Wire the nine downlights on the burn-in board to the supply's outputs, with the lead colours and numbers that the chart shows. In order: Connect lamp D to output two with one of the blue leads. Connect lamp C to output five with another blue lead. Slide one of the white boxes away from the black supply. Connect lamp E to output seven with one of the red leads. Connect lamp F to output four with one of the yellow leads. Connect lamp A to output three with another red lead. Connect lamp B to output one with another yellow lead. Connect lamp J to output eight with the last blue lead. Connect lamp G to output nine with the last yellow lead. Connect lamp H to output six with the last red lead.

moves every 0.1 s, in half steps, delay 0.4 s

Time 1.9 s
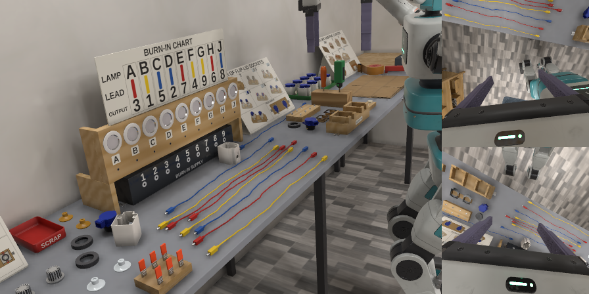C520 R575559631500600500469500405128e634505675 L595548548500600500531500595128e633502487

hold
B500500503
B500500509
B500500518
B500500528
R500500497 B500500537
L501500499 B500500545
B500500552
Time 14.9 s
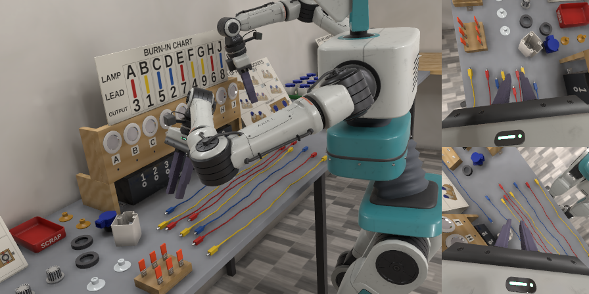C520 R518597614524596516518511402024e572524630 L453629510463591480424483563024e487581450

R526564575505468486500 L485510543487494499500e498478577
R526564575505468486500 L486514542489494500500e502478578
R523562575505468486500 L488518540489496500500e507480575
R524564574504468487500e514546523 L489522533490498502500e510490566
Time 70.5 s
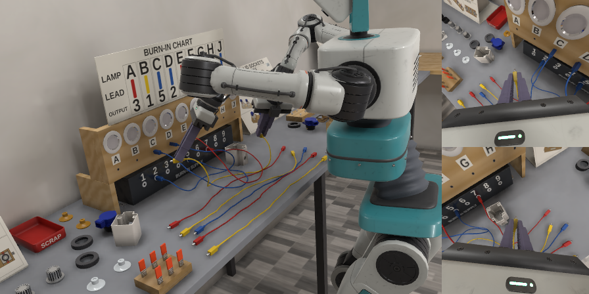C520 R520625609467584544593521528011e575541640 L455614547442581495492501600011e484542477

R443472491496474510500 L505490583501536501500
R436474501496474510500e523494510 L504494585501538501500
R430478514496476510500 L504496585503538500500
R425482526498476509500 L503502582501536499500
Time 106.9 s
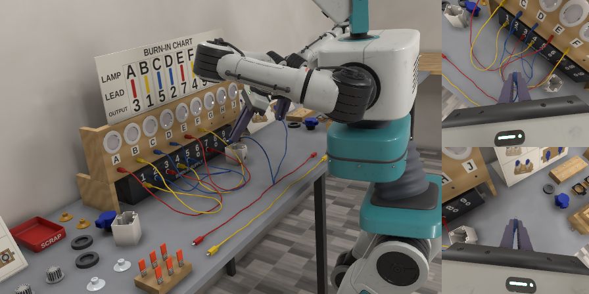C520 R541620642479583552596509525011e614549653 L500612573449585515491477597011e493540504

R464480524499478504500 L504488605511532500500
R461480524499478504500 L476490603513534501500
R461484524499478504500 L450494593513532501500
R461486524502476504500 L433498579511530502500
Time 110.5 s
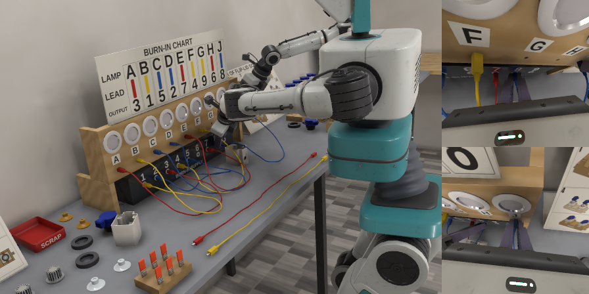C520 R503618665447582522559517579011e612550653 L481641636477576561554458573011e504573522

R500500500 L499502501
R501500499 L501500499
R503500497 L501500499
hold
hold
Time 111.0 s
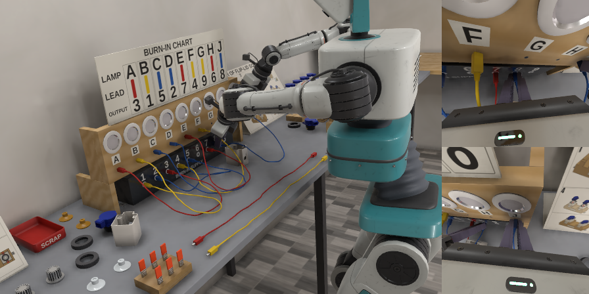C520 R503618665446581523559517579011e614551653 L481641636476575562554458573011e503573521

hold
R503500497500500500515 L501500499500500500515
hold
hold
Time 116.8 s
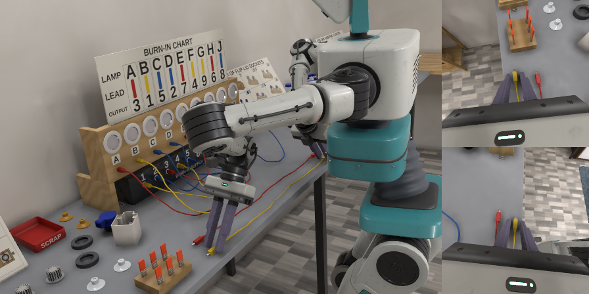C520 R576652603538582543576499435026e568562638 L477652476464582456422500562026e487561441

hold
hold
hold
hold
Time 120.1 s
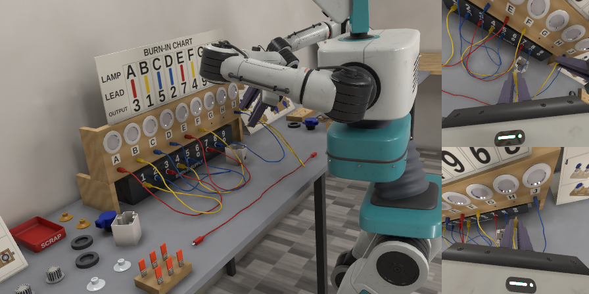C520 R505608639444580523570530564011e611544652 L511609598461579548518456588011e493544506

R489594503499492504500e479532502 L421516571511526502500
R494584500e480524501 L438526565513522501500
R496570499 L460536555511520502500e505536515
R494554497 L476536543509516502500e508530518
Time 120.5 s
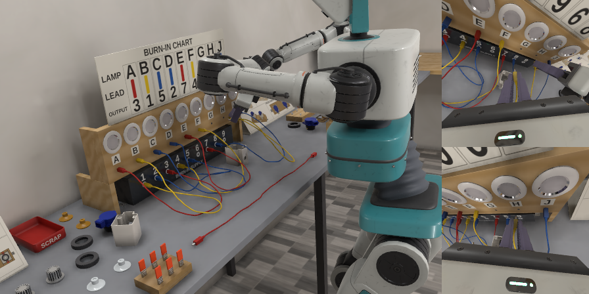C520 R496623644438578513558533574011e608551653 L495610615471573561535449578011e490550503

R497538497 L486528530507510501500
R500520497 L493516513
L497504503
R500500500
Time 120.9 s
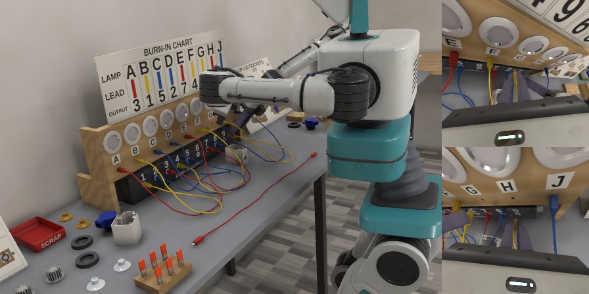C520 R495637644437577512556534575011e605554653 L486616627480569570547444568011e491557506

hold
hold
L499500499500502500500
R499500501 L497500500
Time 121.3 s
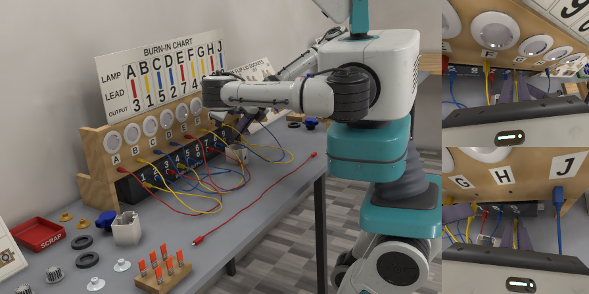C520 R495641644437577512556534575011e603557653 L485619630482567572549442566011e492560508

R493500505500498500500 L493500505
R489500506 L490500507
R489498509 L488500508
R490498507 L490500507
R490500507 L490500507
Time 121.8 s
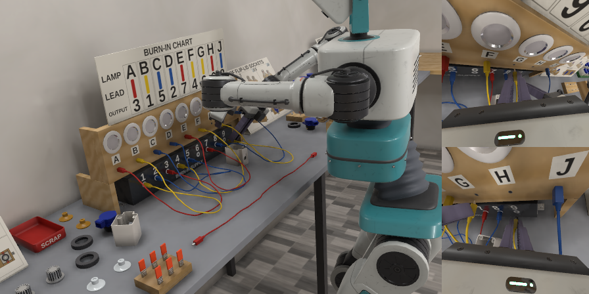C520 R495641644437577512556534575011e602557653 L484619630482567572549442565011e492561508

R490500507 L490500507
R489500509 L488500508
R485500511500500500500 L484502512
R482500513 L481502515
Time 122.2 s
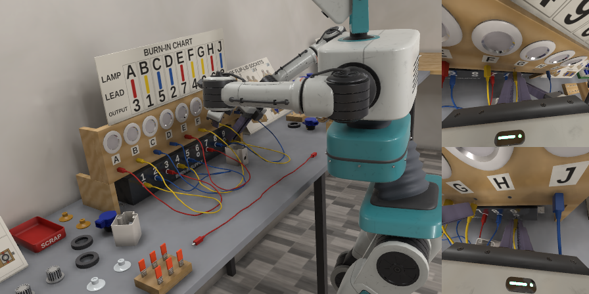C520 R492641646437577511556534576011e601556652 L482619632482567572549442565011e493561509

R481500515 L481502515
R478502515 L478502515
R481502515 L482502513501500501500
R484500512
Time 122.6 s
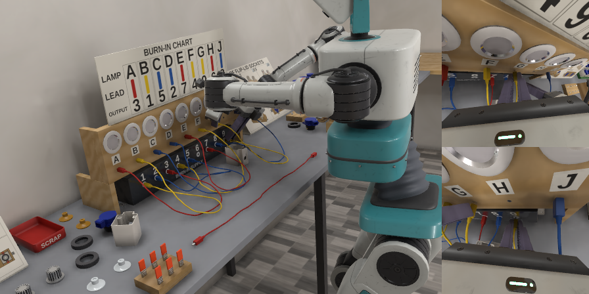C520 R491641646438578511556534576011e599556652 L481618633483568572549443566011e494562511

hold
hold
R490500507 L488502508
R494500503 L494502503
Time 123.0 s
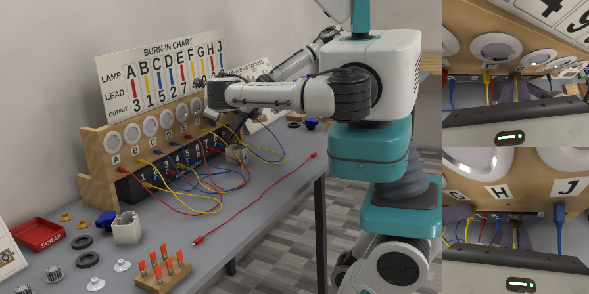C520 R490641647439578510556534576011e597556651 L480618633484568571549443566011e494563511

R500500500 L499502499
R501500499 L503502497
R503500497
hold
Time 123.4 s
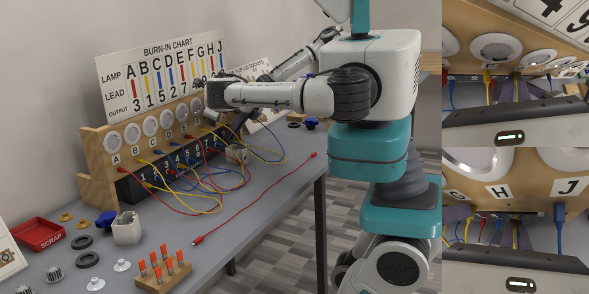C520 R490641647438578511556534576011e598556652 L480618633483568572549443565011e493562511

hold
R503500497499500499515 L503500497499500499515
hold
hold
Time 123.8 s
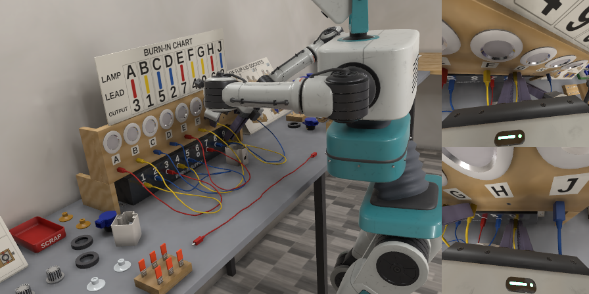C520 R490641647437577511556534576011e599556652 L480619633483567572550442565011e493562510

hold
hold
hold
R506492500500502500500 L501494493499498501500
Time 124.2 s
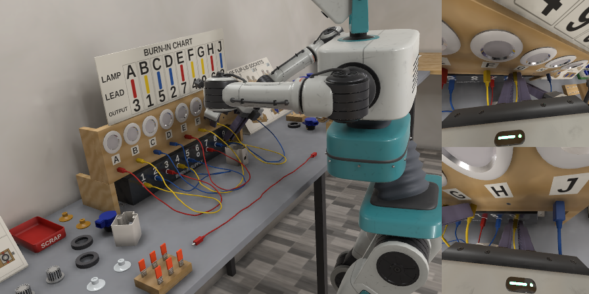C520 R490641647438577511556534575026e599556652 L480619633483567572549442565011e493562510

R518478498501504499500 L502482480497496500500
R534458496501508499500 L503472459496490499500
R549438491500514497500 L504468433493484499500
R559426486500518494500 L501476414490478499500
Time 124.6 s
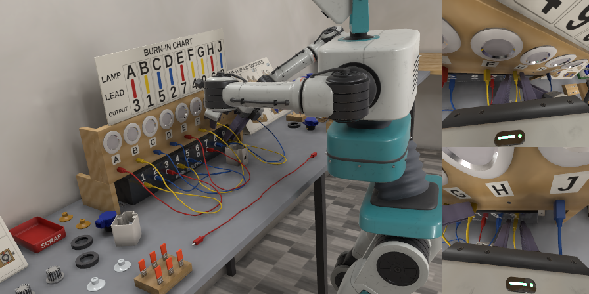C520 R491641647438578511556534575026e599556652 L480619633483567572549443565026e493562510

R564420483500518494500 L492492400487474499500
R566428482501522493500 L486508392486470498500
R568448479502530491500e524478498 L484516390484468496500
R566472476501536490500e504476498 L483520392483468498500
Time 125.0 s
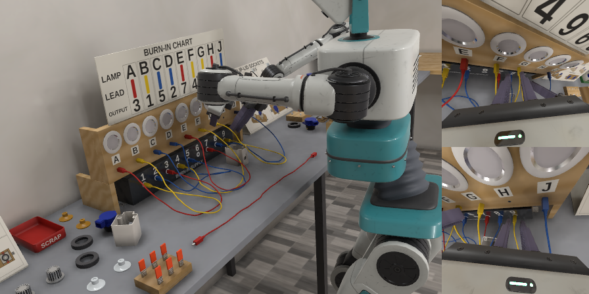C520 R501628645441579518564533570026e610552653 L481612619475571566541446574026e489553501

R560494476501536490500 L483522392483468498500
R554508477501536490500 L483522392483468498500
R551514477501538490500 L484520390486468498500
R551516477500538489500 L485522389486468498500
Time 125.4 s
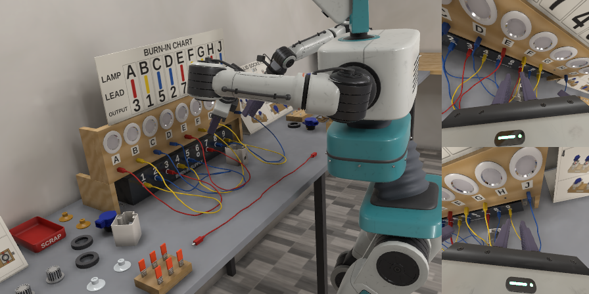C520 R516615640450581530579529555026e616548653 L478614595462577551521454586026e485548489

R551516477500536489500 L483522389483468498500e497488465
R553518475501536490500 L484522390483468498500e500486470
R554520474502536489500 L487524390483466498500e497494465
R553520472502536489500 L485524389483466498500
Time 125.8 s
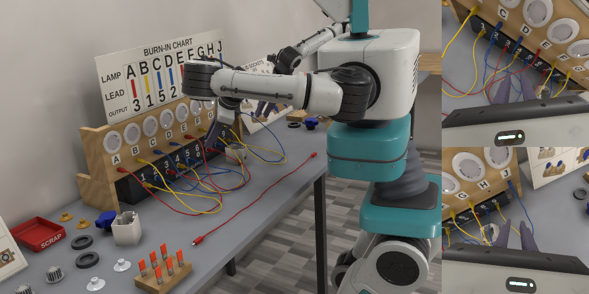C520 R527618635465584542592523531026e609545652 L475619571453582533499463593026e483546479

R553522472501536490500e447494487 L485526389483466498500
R555524472501538490500 L488526389483466498500
R555526472501538490500 L490526390484468496500
R554528471501536490500 L488526391484468496500
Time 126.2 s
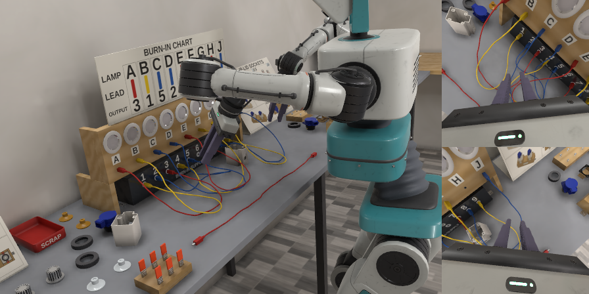C520 R538621630482585550598516508026e601544651 L472623550449585514478472594026e483544473

R555530469501536490500 L490526393484466499500
R555532469500536492500 L491526394484466499500
R554534468500536492500 L490528396483468498500
R551538471501536490500e471524490 L490534401483468498500e502512472
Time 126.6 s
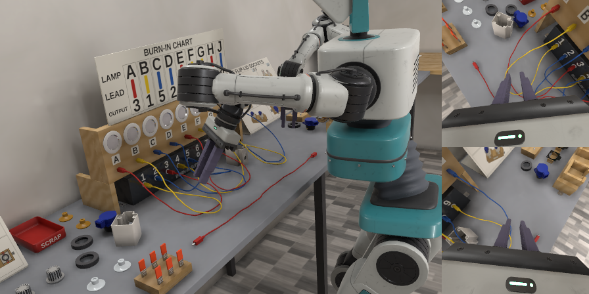C520 R550627624503585553597510480026e590544648 L469628525450586491455483588026e483546464

R546544474501534490500 L494540413486470498500
R535542480501530493500 L496538431489474500500
R523534486500522494500 L498532452492480500500
R514522491500512497500 L499520472494488500500
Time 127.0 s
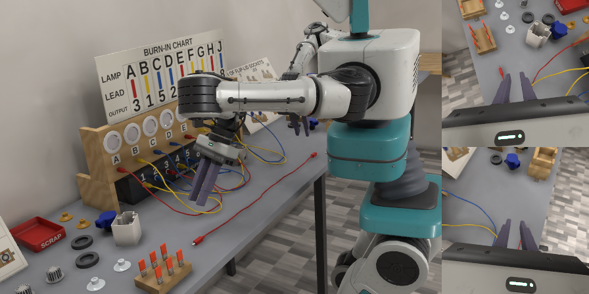C520 R563635617525583549587503451026e580551645 L467636499458584467432495573026e484550454

L500508489497496500500
R500502500
hold
hold
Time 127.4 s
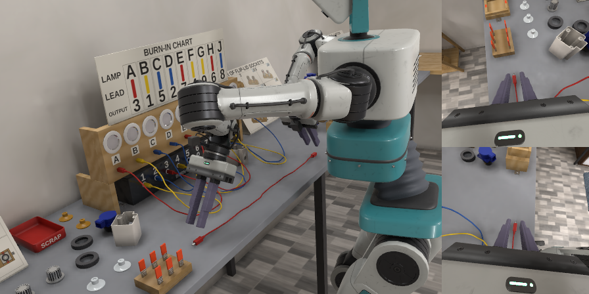C520 R569642614537582545578500437026e577557644 L467642488464582455422500562026e484554451

hold
R499512499 L503512503501502499500
R497526497497502500500 L506524503
R498532496 L504532501500502500500
R499532499 L503532503500502500500
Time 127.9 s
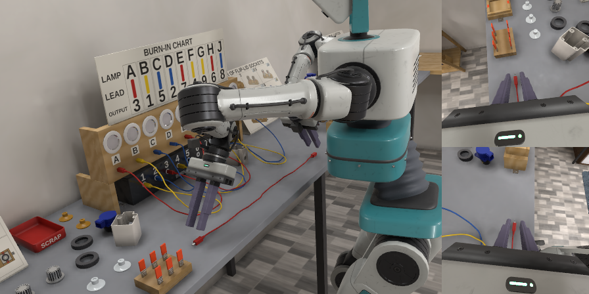C520 R569643614536582545578500437026e577557644 L467643488464582455422500562026e484554451

R500528500 L501528501
R500520500 L500520500
R500510500 L500510500
hold
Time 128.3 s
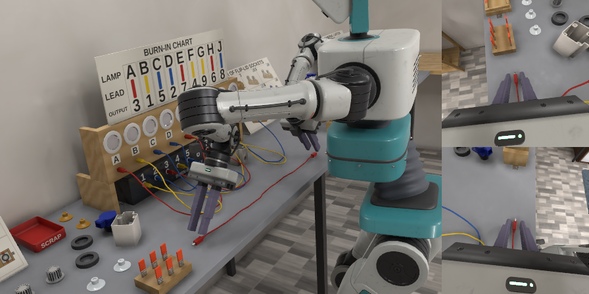C520 R569648613537582543577499436026e576561643 L468648488464582455423500563026e483557453

hold
R500500500500500500474 L500500500500500500474
hold
hold
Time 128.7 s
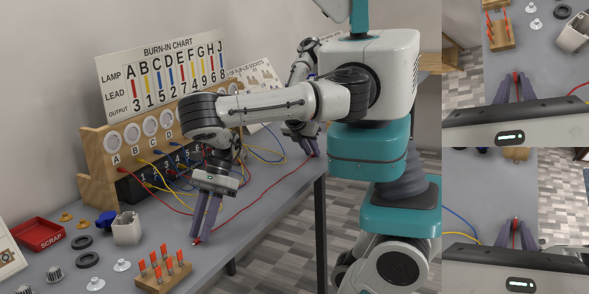C520 R569652613537582544577499436026e575562643 L468652488464582456423500563026e483559454

hold
hold
hold
hold
hold
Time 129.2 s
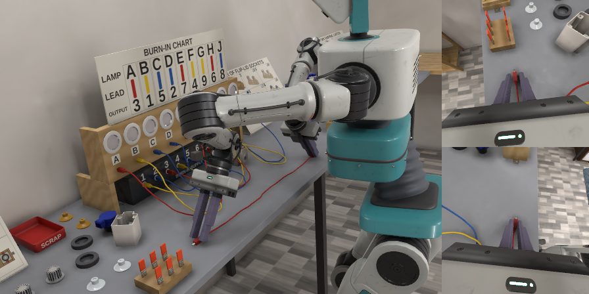C520 R569652613537582544577499436011e575562643 L468652488464582456423500563011e483559454

R492488503501496501500 L500484506500504500500
R485476508501492501500 L502464513500508500500
R476466511499486501500 L501442528503514500500
R470460515499478501500 L503426544503522500500
R464456518500474503500 L504418555503528500500e505448513
R463458520502472504500e507462501 L506418565503532500500e504450517
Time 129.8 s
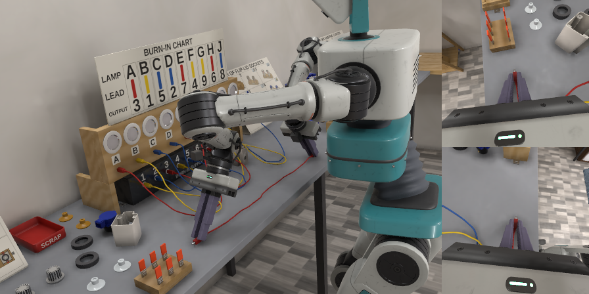C520 R568651613536582544578500437011e575562643 L468650489463582456423500564011e483558454

R463460520502470504500e510462501 L510426575503532500500e503456527
R464462518500468503500 L513436583504532501500e501466534
R464464518500470503500 L519446591504534501500e502470545
R462464517499470504500 L524456595504532501500
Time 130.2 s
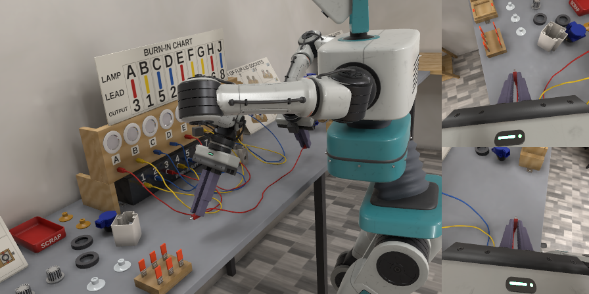C520 R562642616528583548586501450011e577556644 L468635498457583465435498576011e484549454

R464464516499470504500 L527466598504530501500
R464464518500470506500 L530474601506530500500
R462464517502470504500 L531478602506530500500
R461464516500470503500 L531478602506530500500
